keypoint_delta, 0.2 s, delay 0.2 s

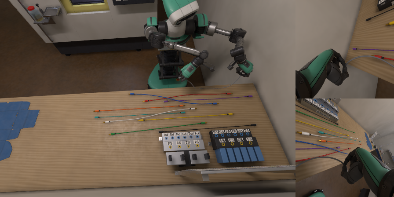R 220 866 585, -21 96 17, -70 -3 -71, 0, tips 17 38 107, 19 52 108, 6 45 62, -10 43 56, -22 42 51. L 637 864 608, 19 97 17, -78 4 63, 0, tips 18 -39 107, 19 -51 108, 7 -45 62, -10 -43 56, -22 -42 51. Base. Camera 1003, -4 89 45, 100 5 0

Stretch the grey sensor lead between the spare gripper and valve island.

R489465499553507457549508461t501512493i503489493m500500501r500500500l501499500 L461464497448508455459510455t501489494i502510494m500500500r500500500l500500499 B500500500
